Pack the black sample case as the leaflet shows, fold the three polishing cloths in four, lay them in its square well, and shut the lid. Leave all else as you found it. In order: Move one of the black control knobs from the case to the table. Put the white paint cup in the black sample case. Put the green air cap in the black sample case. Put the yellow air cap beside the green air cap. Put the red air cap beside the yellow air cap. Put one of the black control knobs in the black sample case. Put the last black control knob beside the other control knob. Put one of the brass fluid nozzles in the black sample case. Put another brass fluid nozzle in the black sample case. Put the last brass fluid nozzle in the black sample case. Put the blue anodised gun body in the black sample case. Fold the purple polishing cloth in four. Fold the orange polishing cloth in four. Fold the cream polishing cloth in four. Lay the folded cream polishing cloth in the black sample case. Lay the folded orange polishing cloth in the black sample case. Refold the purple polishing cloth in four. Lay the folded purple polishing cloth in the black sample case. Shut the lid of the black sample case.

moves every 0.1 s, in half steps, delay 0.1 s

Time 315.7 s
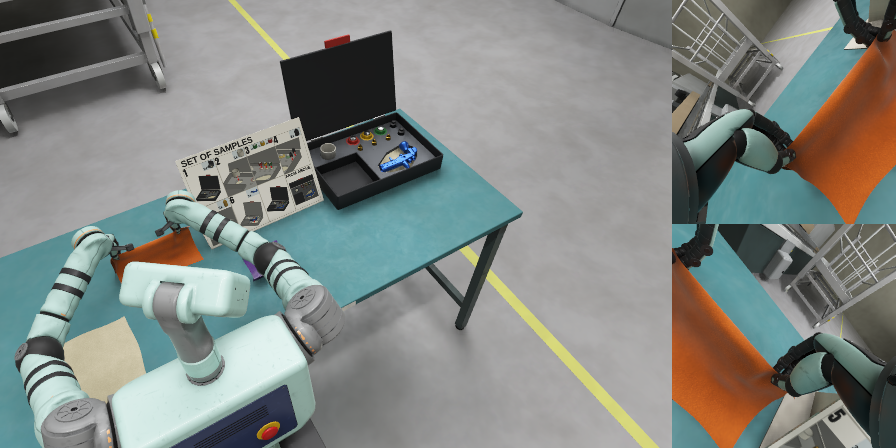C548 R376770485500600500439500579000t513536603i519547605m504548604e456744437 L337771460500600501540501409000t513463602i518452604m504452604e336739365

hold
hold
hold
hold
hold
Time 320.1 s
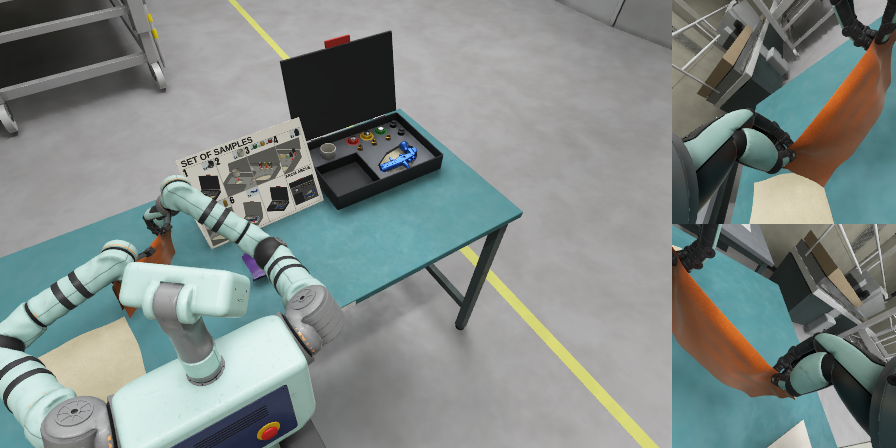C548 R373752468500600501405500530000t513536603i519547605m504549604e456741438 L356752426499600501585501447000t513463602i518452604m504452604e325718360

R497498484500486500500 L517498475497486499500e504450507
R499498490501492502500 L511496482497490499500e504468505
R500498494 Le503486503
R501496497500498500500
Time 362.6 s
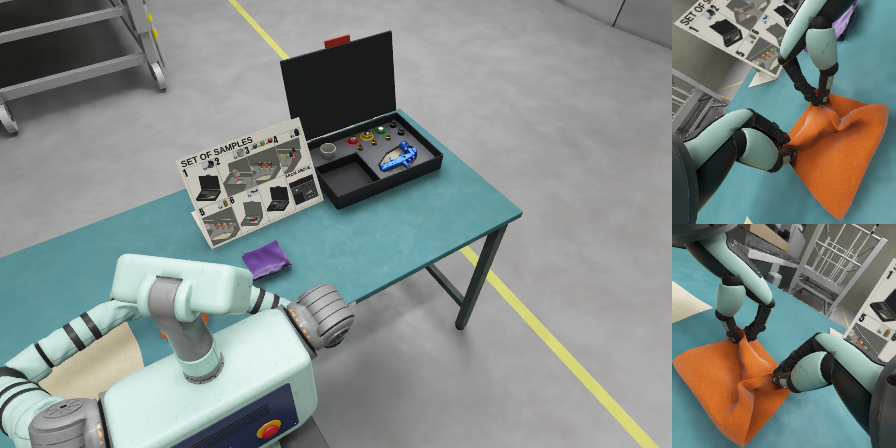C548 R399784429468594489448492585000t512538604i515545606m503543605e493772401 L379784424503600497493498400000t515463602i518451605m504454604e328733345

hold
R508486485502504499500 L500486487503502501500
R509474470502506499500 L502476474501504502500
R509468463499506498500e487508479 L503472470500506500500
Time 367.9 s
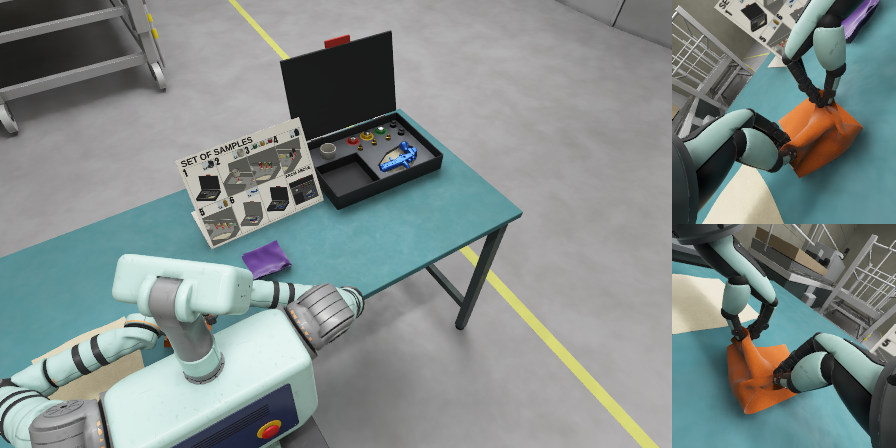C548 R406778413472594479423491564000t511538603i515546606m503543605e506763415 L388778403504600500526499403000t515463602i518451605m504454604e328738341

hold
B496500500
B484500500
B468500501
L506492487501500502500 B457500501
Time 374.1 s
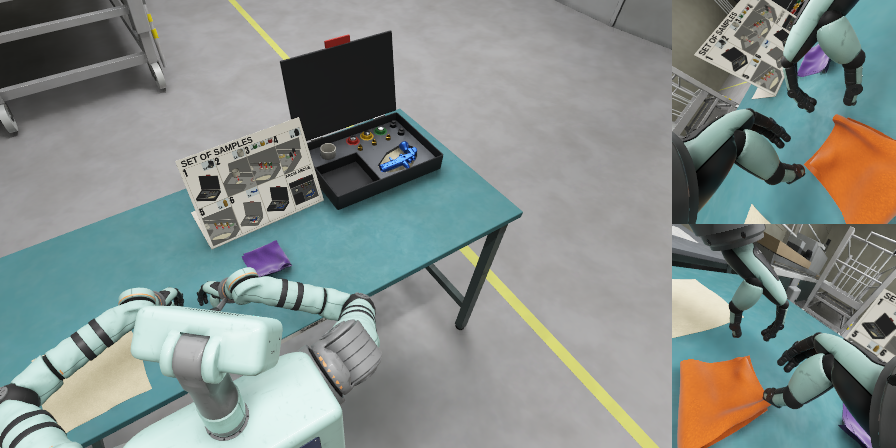C548 R412769416470594484433491573035t512515604i518563605m503563605e512755404 L392769413502600498496498400035t512485604i518437605m503437605e343724332

hold
hold
hold
B500503500
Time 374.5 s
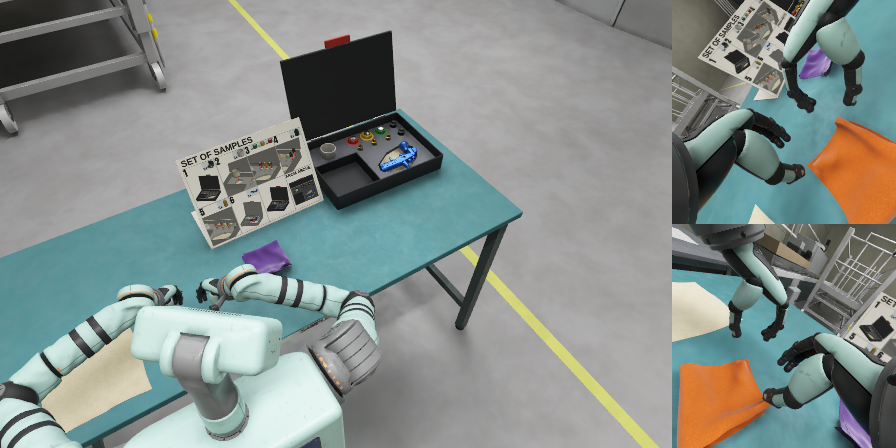C548 R412767416470594484433491573036t512515604i518563605m503563605e512754405 L392767413503600498496498400036t512485604i518436605m503436605e343723333

B502511500
B505523500
L490498495501500497500 B508535500
B510545500
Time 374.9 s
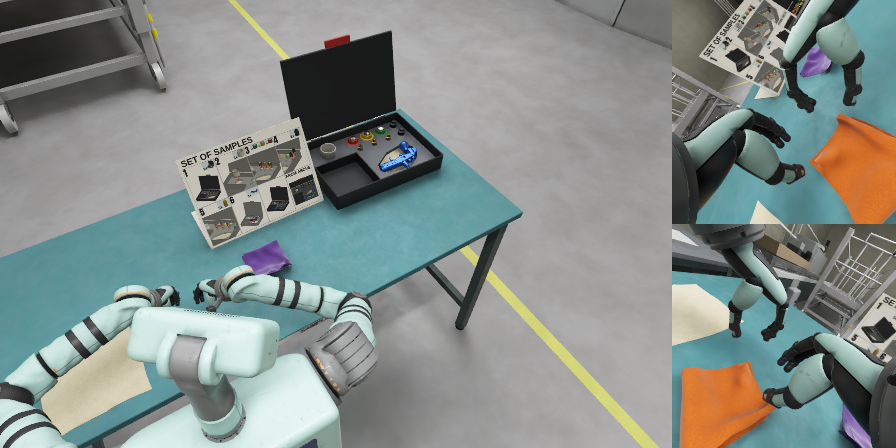C548 R409767415469594483433491573036t512515604i518563605m503563605e506754403 L389766412502600498496498400036t512485604i518436605m503436605e338723331

B512553500
R499496496 B513558500
B513560500
B513560501
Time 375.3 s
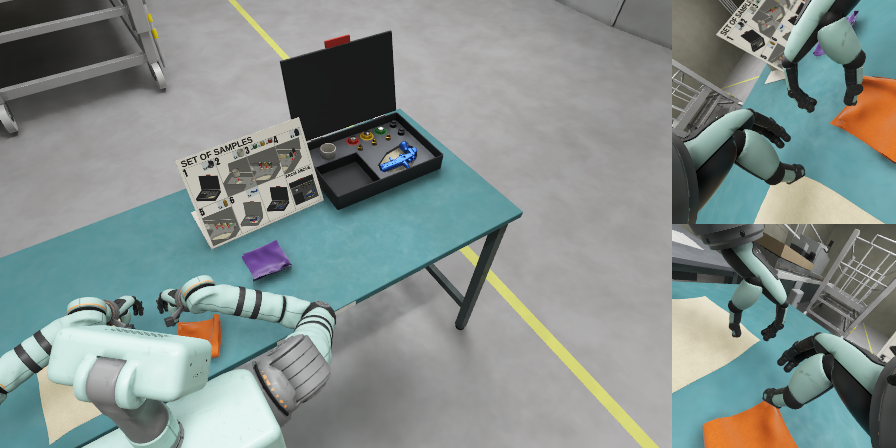C548 R385767407470594484433491573036t512515604i518563605m503563605e484754396 L364767404503600498496499400036t512485604i518436605m503436605e315723323

B513558501
B512552500
B510544500
B507535500
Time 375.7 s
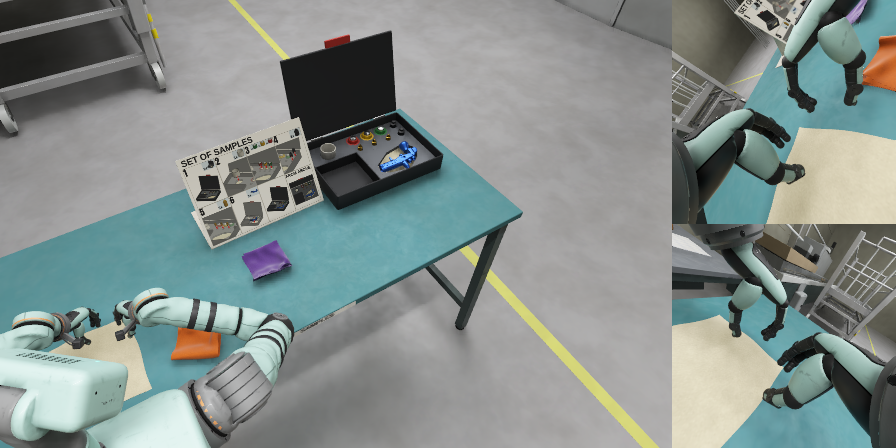C548 R360767399470594484432491573036t512515604i518563605m503563605e460754388 L340767395503600499496499400036t512485604i518436605m503436605e291723315

B505524500
B503511500
hold
hold
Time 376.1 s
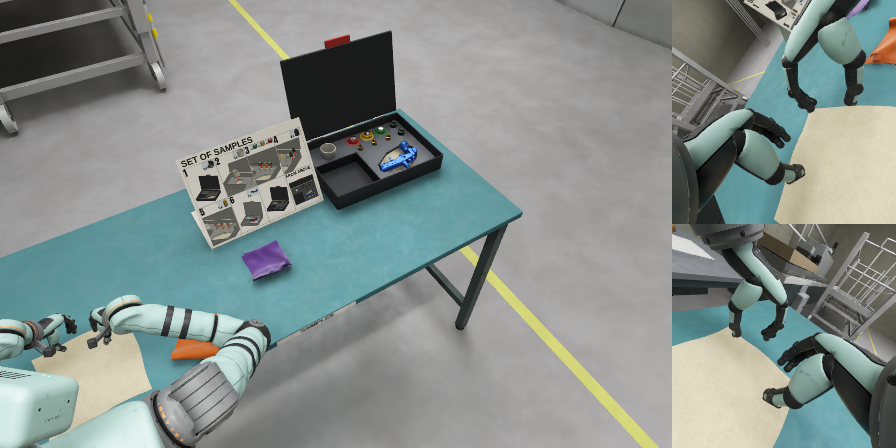C548 R349767395470594484432491573036t512515604i518563605m503563605e449754384 L329767391504600499496499400036t512485604i518436605m503436605e280723312

hold
hold
hold
hold
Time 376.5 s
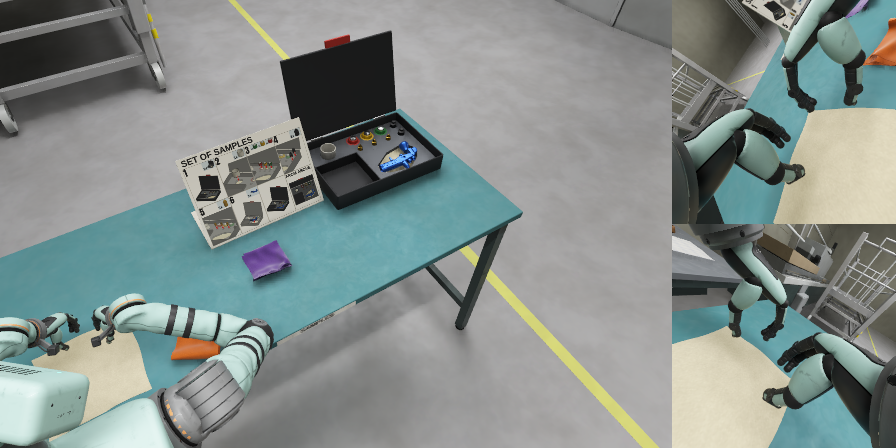C548 R350767396470594483433491573036t512515604i518563605m503563605e449754384 L330767392503600498496498400036t512485604i518436605m503436605e280723311

hold
hold
R496500506503486497500 L503500482501510502500
R489504512504472492500 L501504466501518502500
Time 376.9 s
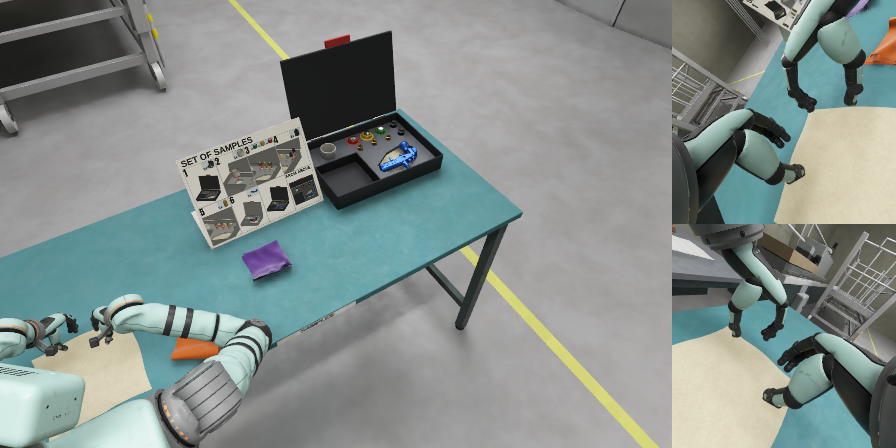C548 R350767395470594484432491573036t512515604i518563605m503563605e449754384 L329767392503600498496499400036t512485604i518436605m503436605e280723311

R485504513504468492500 L499506460502522499500
R485504513506468492500 L500504462502522499500
R486502515506468492500 L502504461501522502500
R488502515504468494500 L502504461501522502500
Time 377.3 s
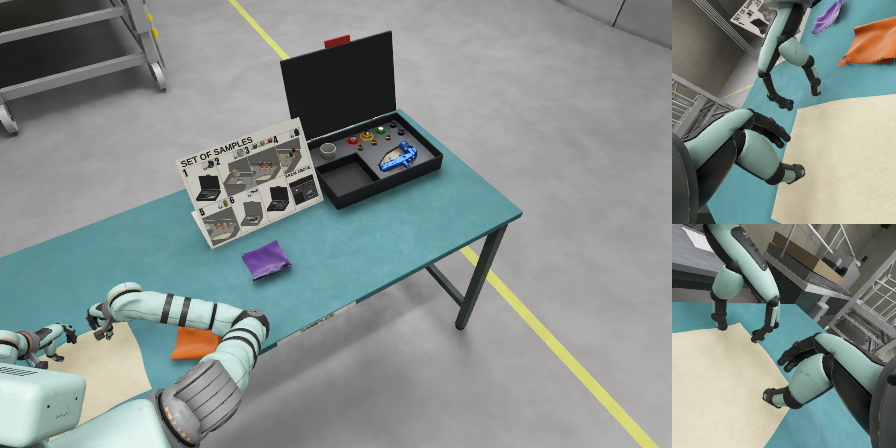C548 R347769399480596481417494555036t512515604i518563605m503563605e447748389 L330768384502600499480500402036t512485604i518436605m503436605e276724305

R488502515504468494500 L502504461501522502500
R487502513506468492500 L502506461501522502500
R485504511506468492500 L504506463500522500500
R482508508506468494500 L508508466500522500500
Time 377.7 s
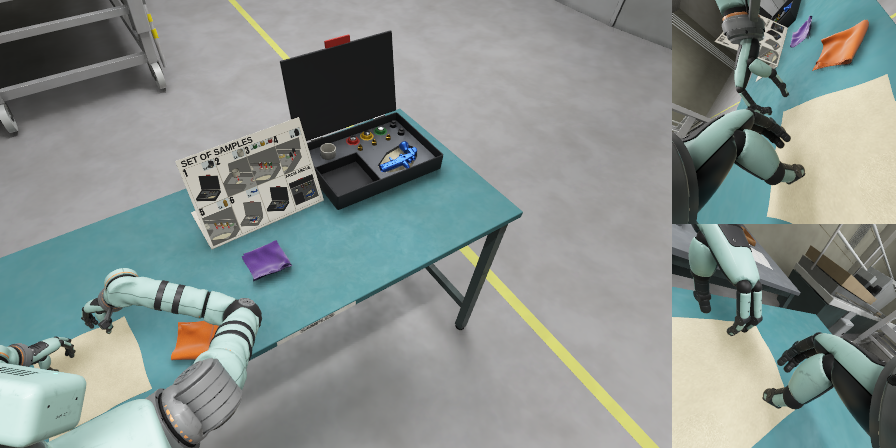C548 R344770402491598481406497533036t512515604i518563605m503563605e442743393 L330770376500600500464500407036t512485604i518436605m503436605e273723298

R478510505507468496500 L513510470500522500500
R475510500508468499500 L519512475498524501500
R472512497509468501500 L525514479498526501500
R472514497511468503500 L527514480500526500500
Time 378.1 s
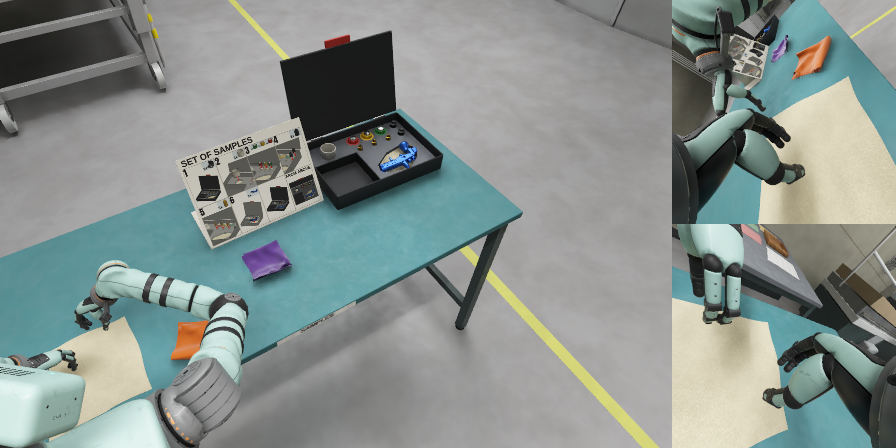C548 R339773404498599485400499508036t512515604i518563605m503563605e434741394 L333773370500600500448500415036t512485604i518436605m503436605e272724295

R471514495511468503500 L529514480500524500500
R470514493509468501500 L529516478500524500500
R471514495509468501500 L529514480500526500500
R471514495509468501500 L527514480500526500500
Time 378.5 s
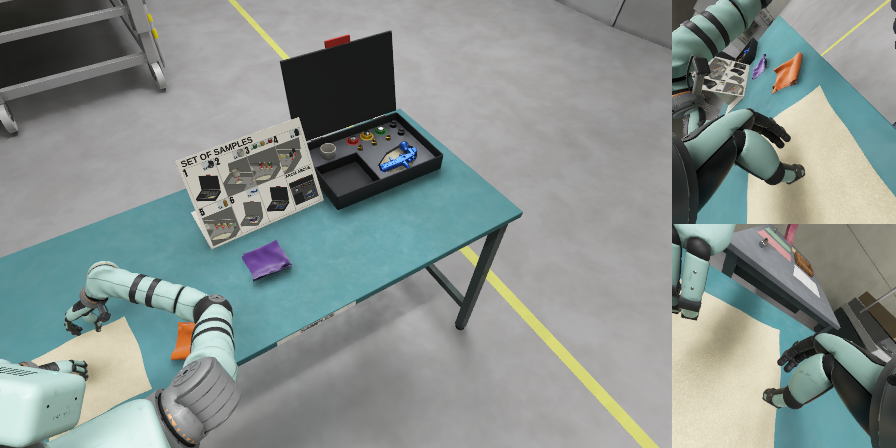C548 R333776403500600491401499485036t512515604i518563605m503563605e425740393 L338776366500600500434500425036t512485604i518436605m503436605e273726296

R471514495509466503500 L525516481500524500500
R475516494509468503500 L524516484500522500500
R482516496507480502500 L522518489499516498500
R488518496504490499500 L515520493500510500500
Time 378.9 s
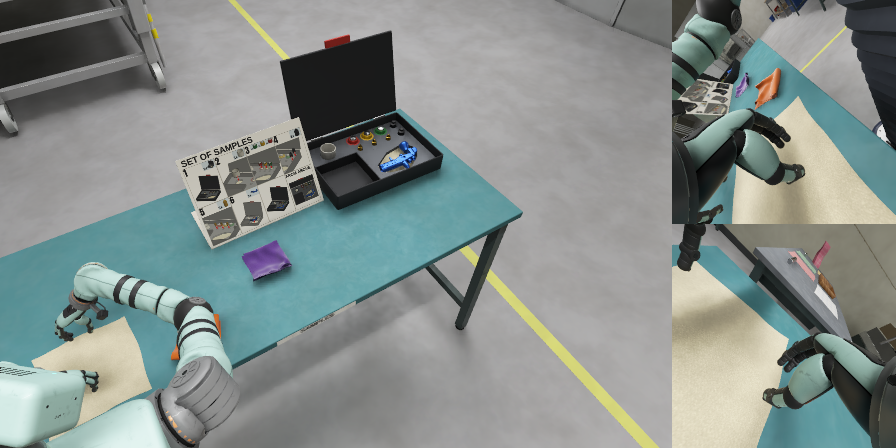C548 R326781403500600498409499458036t512515604i518563605m503563605e414739390 L344781362500600500419500441036t512485604i518436605m503436605e274728297

R492520496502492499500 L511520494500506500500
R494520496501492502500 L509520497500506500500
R494518496500494500500 L508518499500506500500
R497514497500496500500 L508516499500504500500
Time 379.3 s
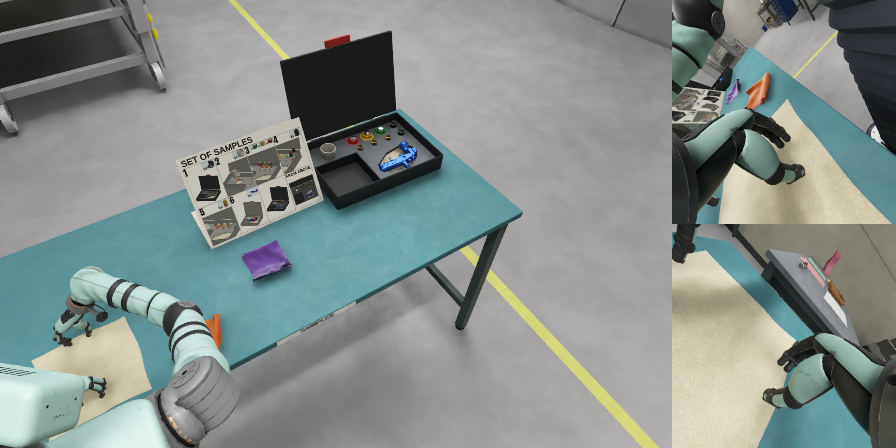C548 R323786402500600500413500451036t512515604i518563605m503563605e409739388 L347786361500600500416500446036t512485604i518436605m503436605e276731298

R499510498 L508510497
R501506497500498500500 L503506497500502500500
R501500497
L502498499
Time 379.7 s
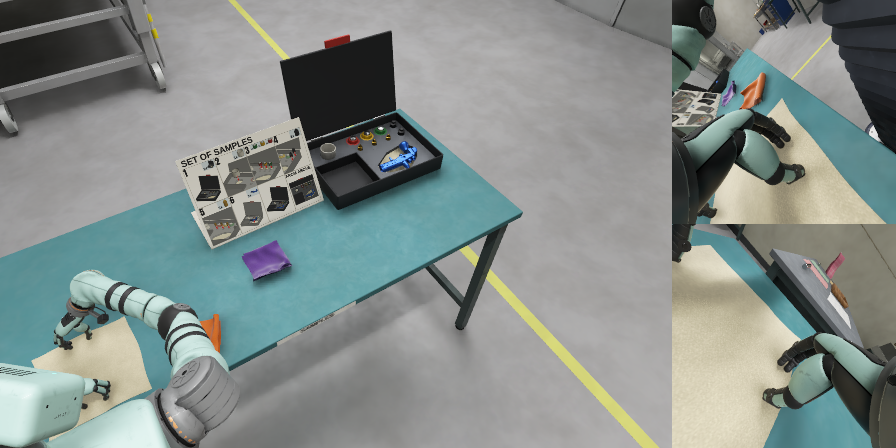C548 R323789402500600499414500449036t512515604i518563605m503563605e407739386 L348789361500600500414500448036t512485604i518436605m503436605e277733298

hold
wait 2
R504500499 L501500497
hold
R501500497 L502500499
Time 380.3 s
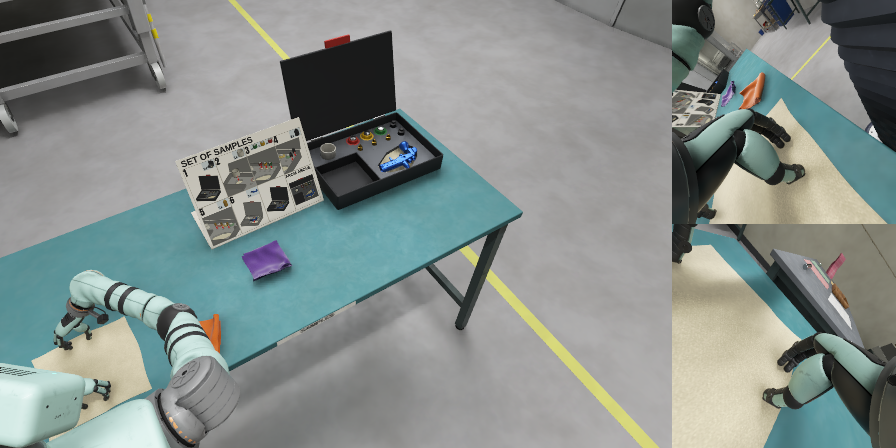C548 R322789402500600499414500448036t512515604i518563605m503563605e407739386 L348789361500600500414500448036t512485604i518436605m503436605e277734298

R501500497 L502502499
R501500497 L502502499
L502502499
R502498499 L503502497
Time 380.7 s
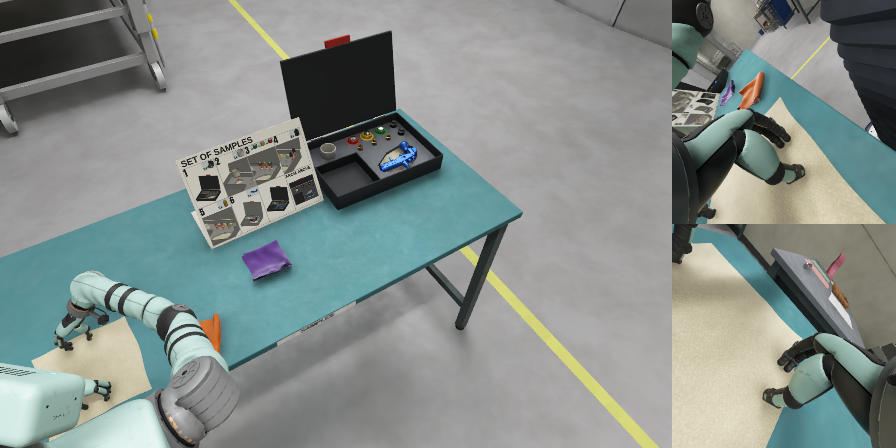C548 R322790402500600499414500448036t512515604i518563605m503563605e407739386 L348790361500600500414500448036t512485604i518436605m503436605e278734298

R502500499
Lt501500500
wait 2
Rt500501500 Lt501496500i500502500m500501500
R504502499t501509499i500495500m500498500 Lt501489498i500507499m500504499
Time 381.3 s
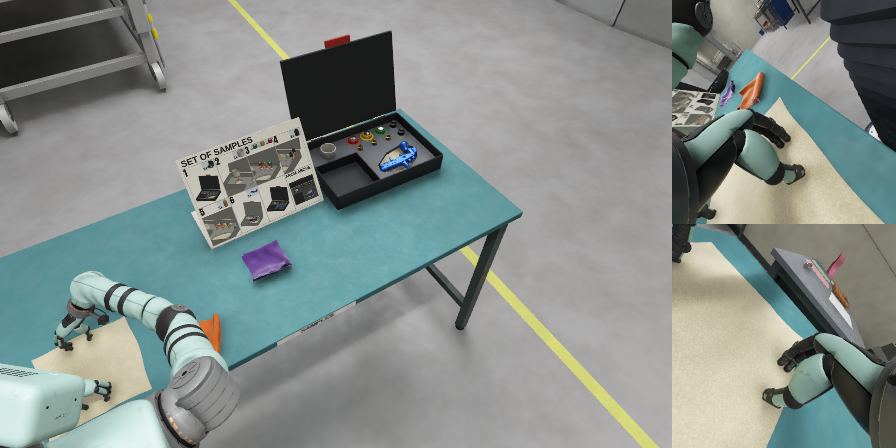C548 R322791402500600499414500448036t513515604i518563605m503563605e406739385 L348791361501600500414501448036t512485604i517437605m503437605e278734298

Rt501516497i500491498m500496499 L502502499t502482496i500512497m500506498
Rt501520496i500488498m500494499 Lt502483496i500512498m500507499
R501502497t501515496i500490498m500494499 Lt501487497i500509498m500506499
Rt501510497i499493498m500494499 Li500506499m500504500
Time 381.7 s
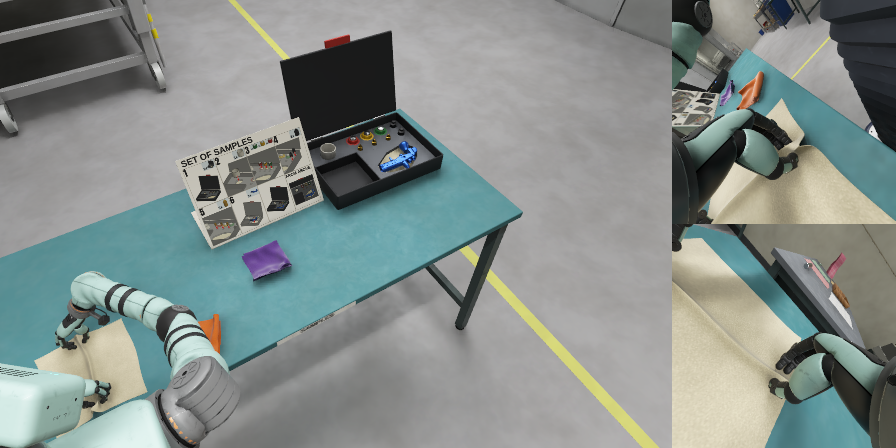C548 R323791402500600499414500448016t514529602i518555604m503559604e406739385 L348791361501600500414500448012t514470601i517447603m503443604e278734298

Rt500502500i500497500m500496501 L501500497t500499500i500502500
R504502499t499497502i500501501 Lt500503502i500500501m500500501
Rt499494503i500502502 L502500499t500505502i500499501
L502502499t500505502i500498501m500500501
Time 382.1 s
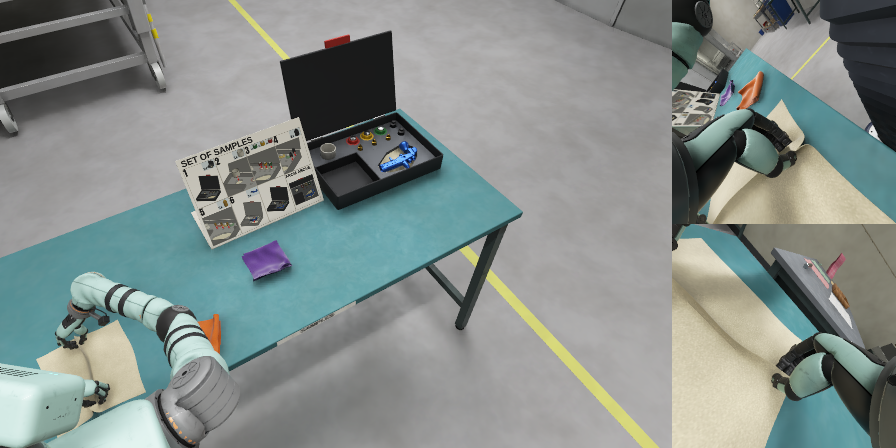C548 R322791402500600499414500448003t514535601i517549603m504553603e406740385 L348791361501600500414501448005t513466601i517450603m503447603e278734298

Rt500496501i500502501 Li500498501
Rt500494501i500504501m500502501 Lt500505501i500496501m500498501
Rt499493502i501504502m500501502 Lt500504501
Ri500505502m500503502 Lt501499501i500499501m500500501
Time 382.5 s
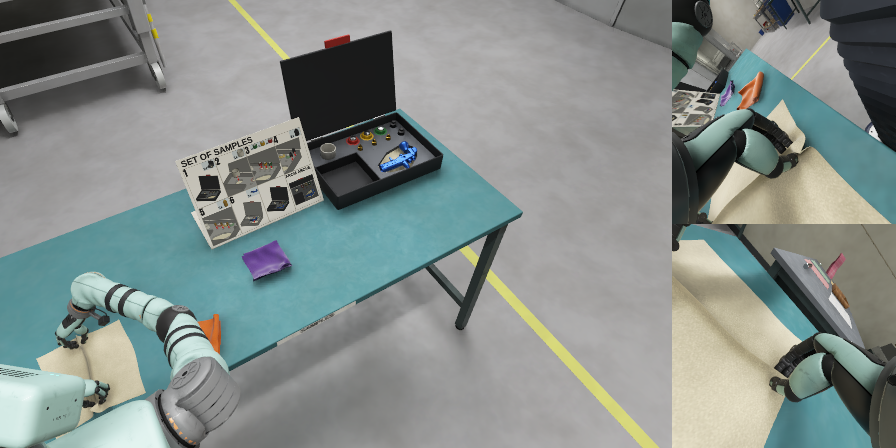C548 R322791402500600499414500448009t513530603i517550604m503553604e406740385 L348791361500600500414501448009t513470603i517450604m503447604e278734298

R502504499t500501501i500501501m500501501 Lt501493499i500503500m500501500
R502504499t501508498i500497499m500499500 L500502500t501490497i500505499m500503500
Rt501513496i500493498m500496499 Lt502487495i500508497m500505498
Rt501515495i500491497m500495499 Lt502489496i500507498m500504499
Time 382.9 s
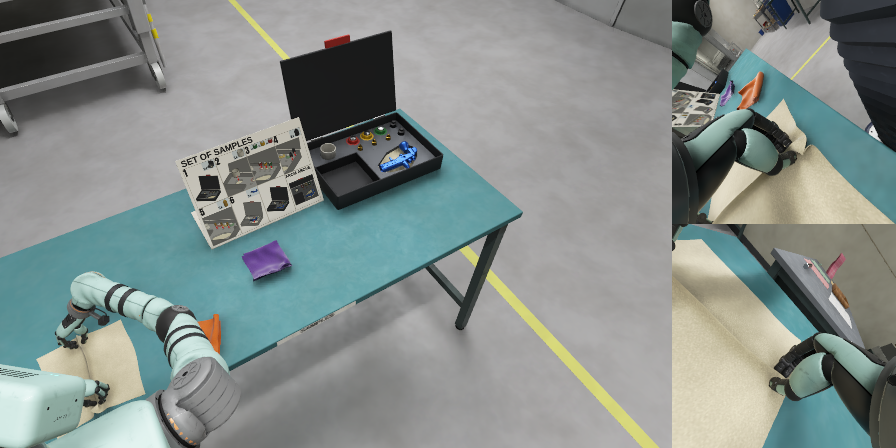C548 R322791402500600499414500448006t513533603i517549604m504552604e406739385 L348791361500600500414500448001t513464602i517452603m504449604e278734298

Ri500493497m500496499
Rt501510496 L499502498i500507498m500502500
Ri499492497m500497499 Lt501490496i499508498m500502500
Rt501510496 Li499508497m500503499
Lt501489495
Rt501511496m500496499 Li500509497
hold
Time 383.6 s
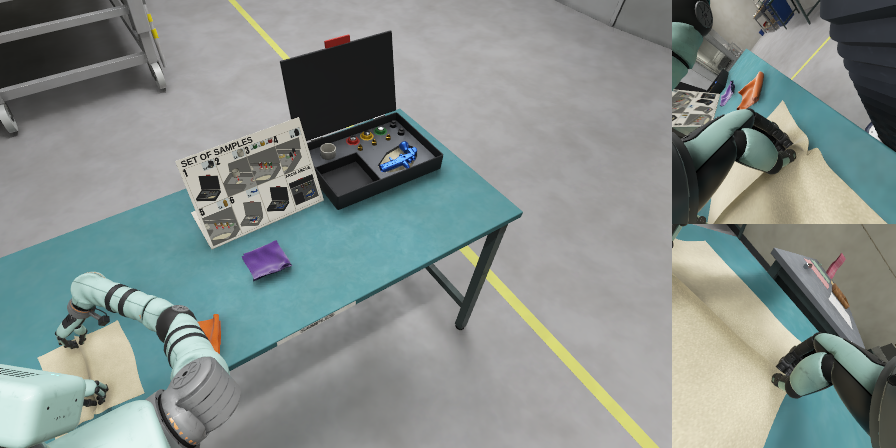C548 R322791401500600499414500448000t513536602i517548604m504550604e406740385 L348791361501600500414501448000t513464602i517453604m503453603e278734298

hold
Rt501511495i500491497 Lt502488495
R502504499502500499500
hold
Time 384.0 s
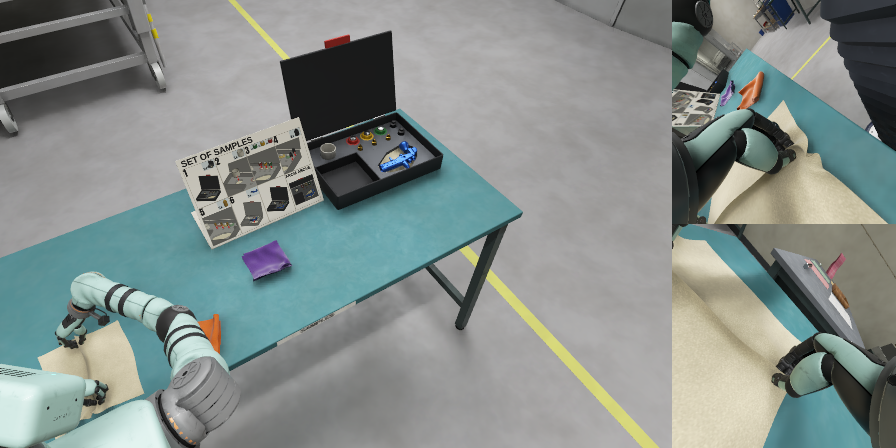C548 R322791402500600499414500448000t513536602i517548604m503550604e406739385 L348791361501600500414501448000t513464602i518453604m503453603e278734298

R502502499i500491497 L501500497m500503499
R502492499 L501492497
R502484499t501512495 L499484498
R501476497m500496499 L499476498
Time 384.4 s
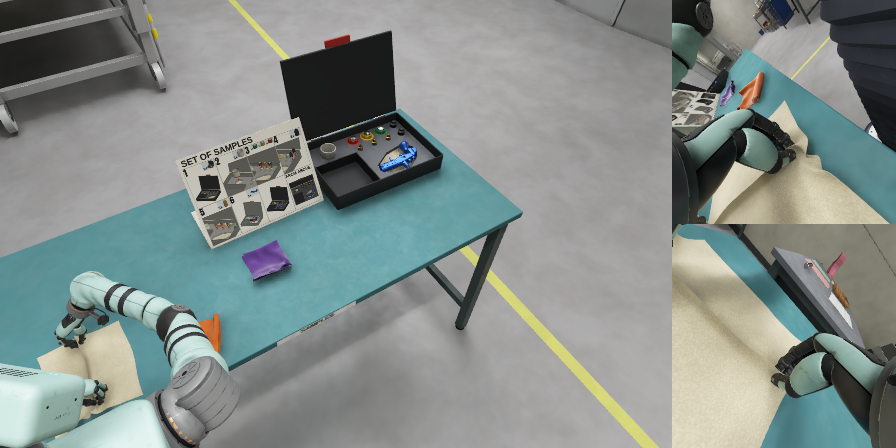C548 R322790402500600500414500448000t514536602i518547604m503549604e406739386 L348790361500600500414500448000t513463602i518453604m503453603e278734298

R503474497i499490496 L501474497t502488495
R503472495 L501472496
R499468496t501513495m500496498 L499470496i499509496
R494462494 L496466495
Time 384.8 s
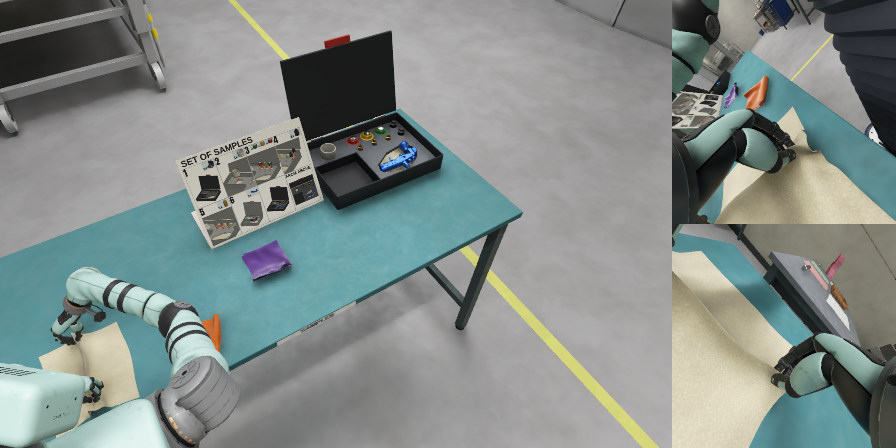C548 R322785401500600500414500448000t514536603i518547604m503549604e408738387 L347784360500600500414500448000t513463602i518453604m503453603e276731298

R491458492 L491458492t502488495
R491454492m501495498 L489454493
R491452490 L491452490
R489450491t501513494 L491452490
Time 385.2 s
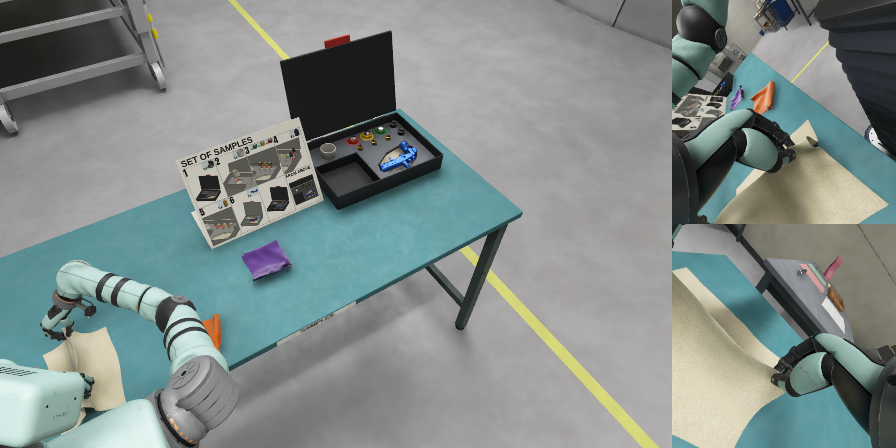C548 R320776400500600500414500448000t514536603i518548605m504549604e407735389 L345776359500600500414500448000t513463602i518453604m503453603e273725298

R489452491 L489454491
R491452490 L489452491
R491452490 L489454491
R491458492 L491458492
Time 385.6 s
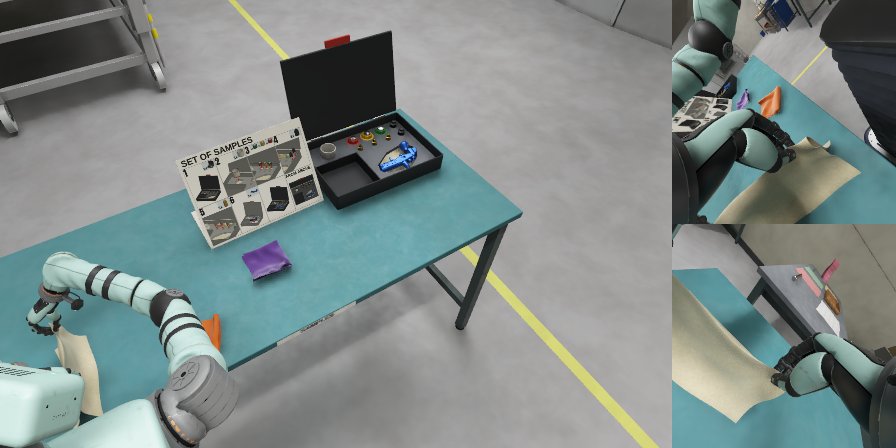C548 R317767398500600500414500449000t514536603i518548605m504549604e404730390 L342767357500600500414500448000t513463602i518453604m503453603e270717296

R494466494 L494466494
R496474495 L496474495
R499482496 L497482497
R501490497
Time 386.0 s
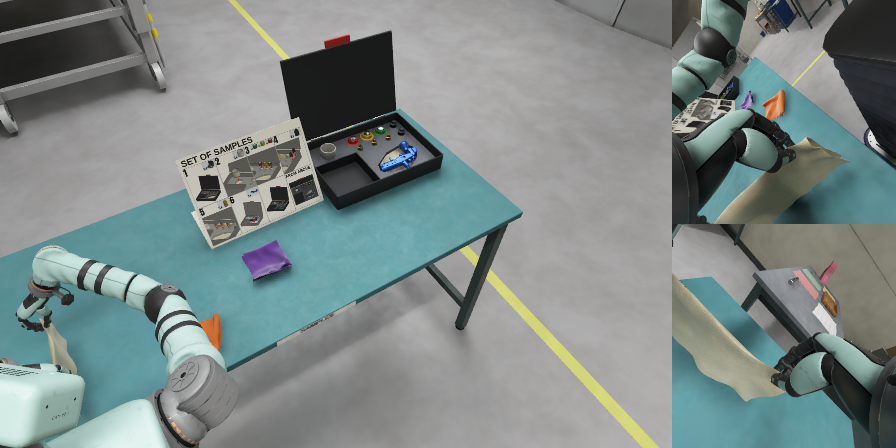C548 R315759397500600500414500449000t514536603i518548605m504549604e403726391 L340759356500600500414500448000t513463602i518453604m503453603e268712294

hold
hold
hold
hold
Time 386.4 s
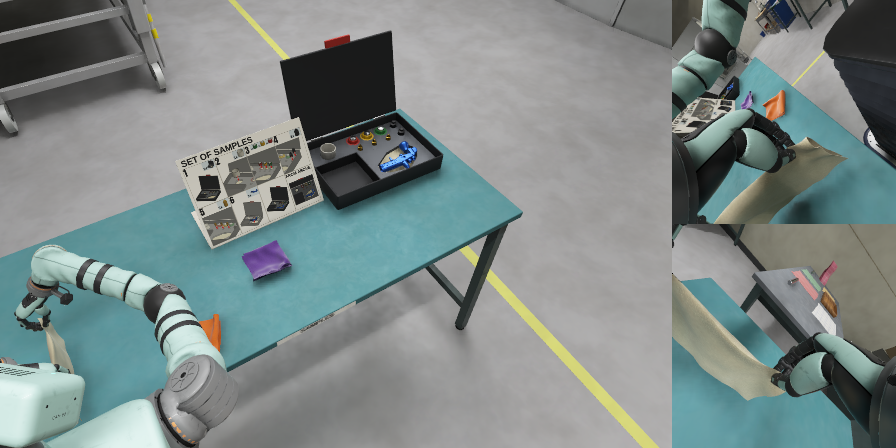C548 R315758397500600500414500448000t514536603i518548605m504549604e402725391 L340758356500600500414500448000t513463602i518453604m503453603e268711294

L504498499
L504498501
hold
hold
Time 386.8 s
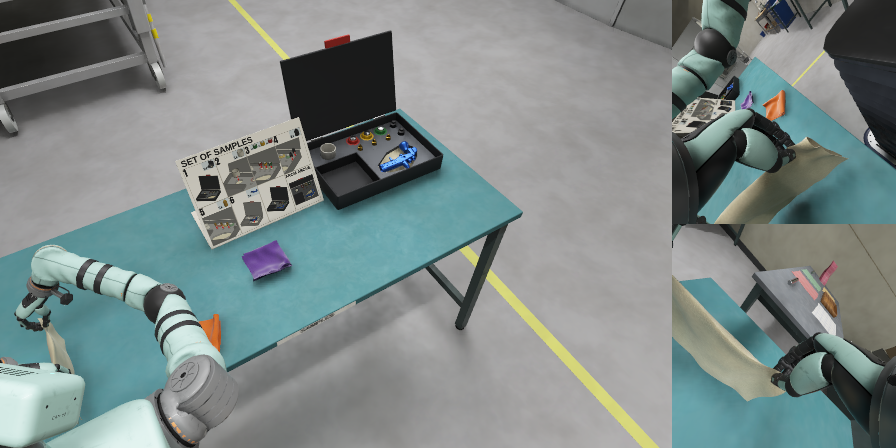C548 R315758397500600500414500448000t514536603i518548605m504549604e402725391 L340759356500600500414500448000t513463602i518453604m503453603e268711294

hold
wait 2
R504502499 L506502498
R506510500 L508510499
R509512501 L509512501
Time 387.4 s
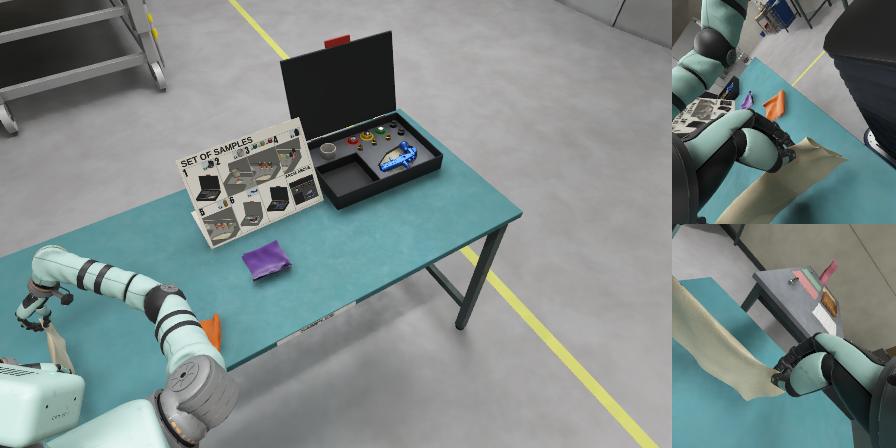C548 R315759397500600500414500449000t514536603i518548605m504549604e402726391 L341759356500600500414500448000t513463602i518453604m503453603e268712294

R512512504 L510514505501500502500
R520514508497500505500 L518516509498500507500
R527518510493500511500 L527516510495500510500
R530518515492500513500 L532518515493500511500
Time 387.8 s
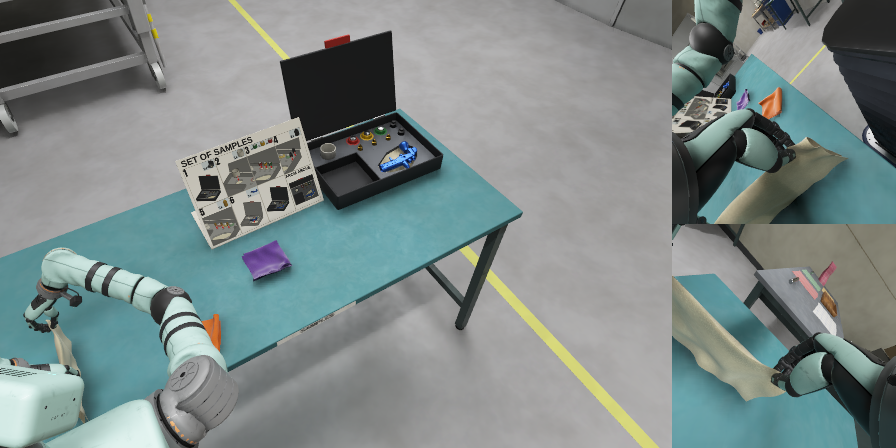C548 R318763399498600499414497448000t514536603i518548605m504549604e405729391 L343763358497600499414497448000t513463602i518453604m503453603e270714298

R533520518494500513500 L533520517494500513500
R533522517493500511500 L531522517494500513500
R530522515493500511500 L530522515494500513500
R530524513494500513500 L530522515494500513500
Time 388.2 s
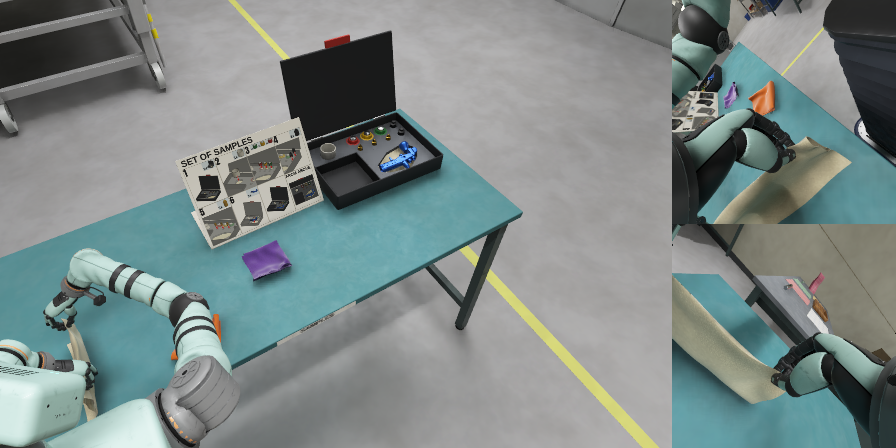C548 R324768402490599493415488449000t514536603i518548605m504549604e413736392 L349768361489599494415488449000t513463602i518453604m503453603e276715309

R530526515494500513500 L530524515494500513500
R531526517494500513500 L530526515494500513500
R530526515492500513500i499489496 L530524515494500513500
R530524515491500511500 L530524515494500513500
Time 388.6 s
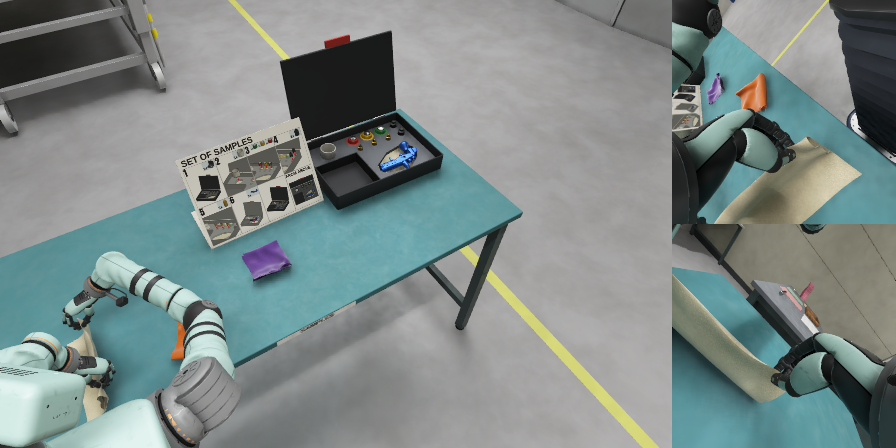C548 R330775406479597487417475450000t514536603i518548605m504549604e420742390 L356775366479597487417475450000t513463602i518453604m503453604e284716319

R530524515493500511500 L530524515494500513500
R530524513494500513500 L530524513494500513500
R527524512494500513500 L528524514495500510500
R525524513495500510500 L525522513497500509500
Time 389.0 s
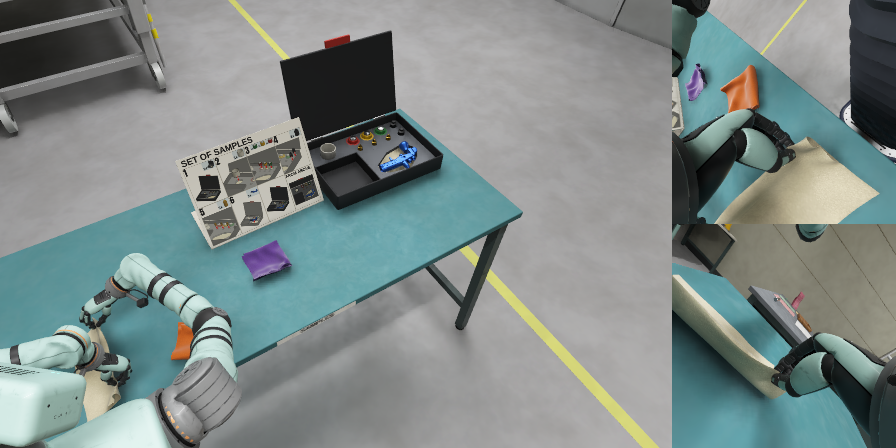C548 R337781410470593481420464452000t513536603i517548605m504548604e425747388 L362781369469593481420464452000t513462602i518453604m503453604e294717328

R523522511496500508500 L522520510496500508500
R519518506496500506500 L519518506496500506500
R514514504497500505500 L515514506497500505500
R509510503 L510508505499500504500
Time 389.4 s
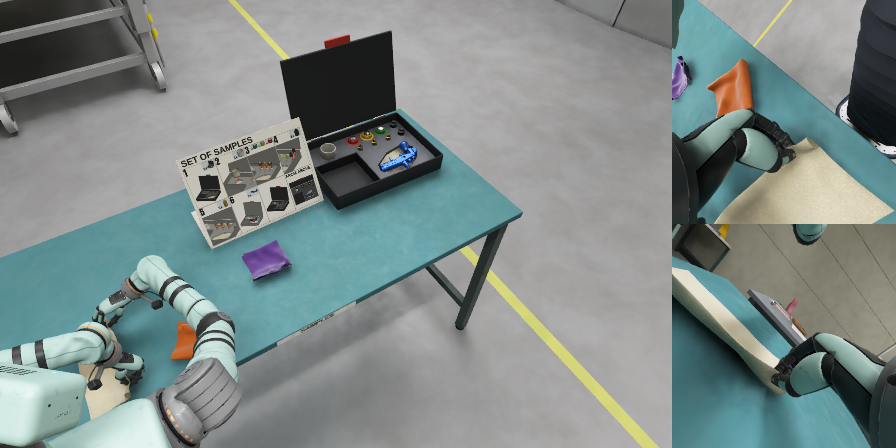C548 R341786412465591478422458453000t513536603i517548605m504548604e426749387 L366786372465591478422458453000t513462602i518453604m503453604e303719334

R507504502499500503500 L507504502
hold
hold
L499498498
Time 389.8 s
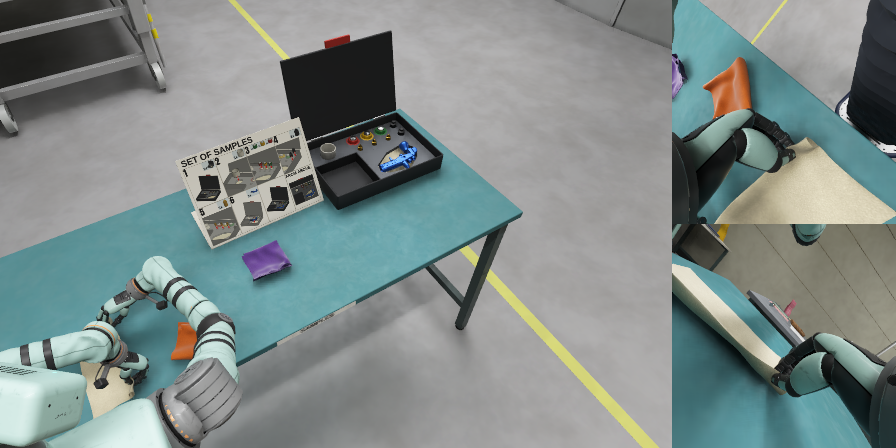C548 R342787413462590477423456454000t513536603i517548605m504548604e427750386 L368787373463590477423456454000t513462602i518453604m503453604e306719335

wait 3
L497496497
R499496496
hold
L499498496
